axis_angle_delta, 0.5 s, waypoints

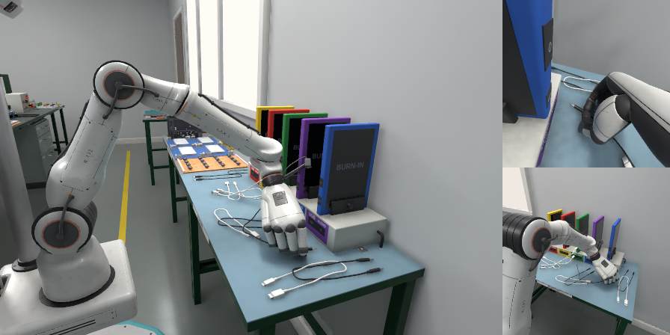R 598 -231 -3, 24 -11 -97, -43 -90 -1, 0, tips 25 54 154, 27 75 156, 9 62 101, -14 58 89, -30 57 81. Base. Camera 150 -748 452, 47 83 -30, 88 -48 2

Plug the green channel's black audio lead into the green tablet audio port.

position: 0.0 0.3 1.7; rotation: 0.05 0.25 0.97 0.5; thumb: 0.1 0.7 -0.3; index: 0.1 -0.7 -0.4; middle: 0.0 0.0 -0.5; ring: 0.0 0.1 -0.5; little: 0.1 0.1 -0.4
base: 0.0 0.0 0.0
